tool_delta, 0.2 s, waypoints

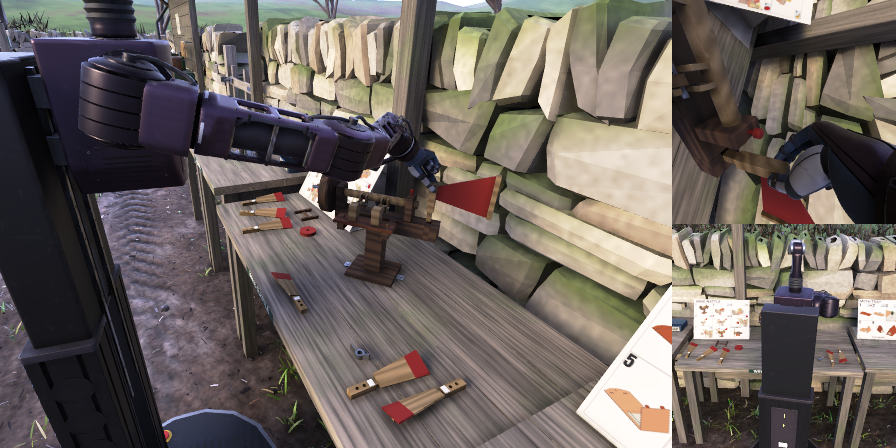R 252 326 883, 60 74 -30, 36 7 93, 12, tips 14 27 105, 19 52 105, 7 51 105, -9 36 47, -18 35 43. Base. Camera 617, 1 44 90, 100 -3 0

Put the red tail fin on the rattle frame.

R501500500499499502488t501526489i499489496m498487493r500499499l501499501 B500500500
